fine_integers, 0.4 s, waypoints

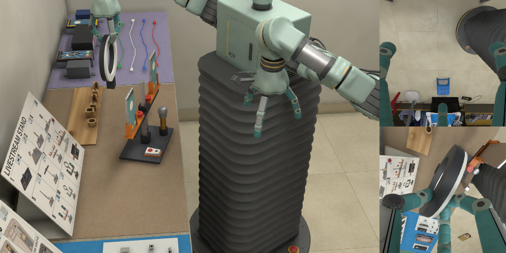R 461 -244 1223, 0 0 -100, -76 65 0, 13, tips 0 -23 146, 6 8 142, -7 8 142. L 303 349 1189, 0 0 -100, 0 -100 0, 142, tips 0 82 147, 71 -41 147, -71 -41 147. Base. Camera 1103 1146 1959, -46 -67 -59, -82 57 -1
46060,-24429,122294,-13097,28526,22,1340,0,-2298,14584,605,839,14225,-686,832,14198,30290,34933,118895,31403,24,-45,14210,0,8201,14657,7109,-4105,14653,-7108,-4103,14654,0,0,0

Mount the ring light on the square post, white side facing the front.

39676,-17647,128351,-11955,29016,43,1558,0,1338,12140,189,-1670,13134,-161,-1674,13067,30288,34973,118886,31392,23,-32,14210,0,8202,14656,7110,-4105,14652,-7110,-4104,14652,-5,-5,7
